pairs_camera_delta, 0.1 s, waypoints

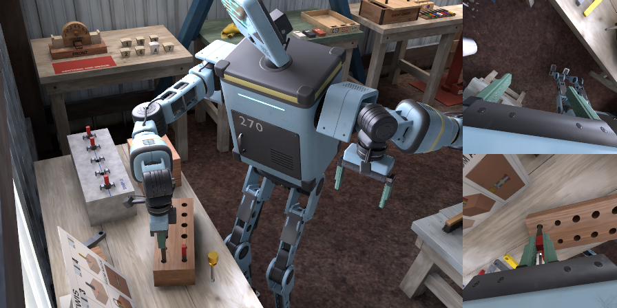R -197 248 1301, -3 83 56, -8 -56 82, 14. L 331 100 1175, -3 83 56, -81 -35 47, 110. Base. Camera 1095, 3 -83 -56

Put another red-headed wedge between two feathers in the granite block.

R: position x=-7 y=-59 z=-25 rotation rx=-0.2 ry=+4.1 rz=+2.9 grip=-14 | L: position x=+0 y=+0 z=+0 rotation rx=+0.0 ry=+0.0 rz=+0.1 | base forward=+0 left=+0 turn_left=+0.0
